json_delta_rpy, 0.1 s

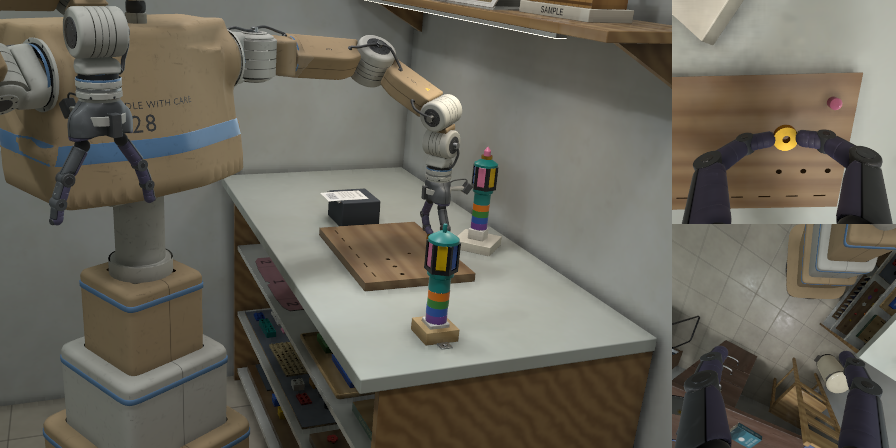R 312 -264 354, 0 0 -100, 0 100 0, 126, tips 0 -74 146, 0 74 147. L 290 622 69, 1 0 -100, 86 -50 0, 20, tips 0 20 130, 0 -17 130. Base. Camera 1217 -824 701, -61 72 -34, 75 66 5

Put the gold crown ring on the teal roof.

{"left": {"position": {"x": 10.5, "y": -16.2, "z": 12.0}, "grip": 0.04}}
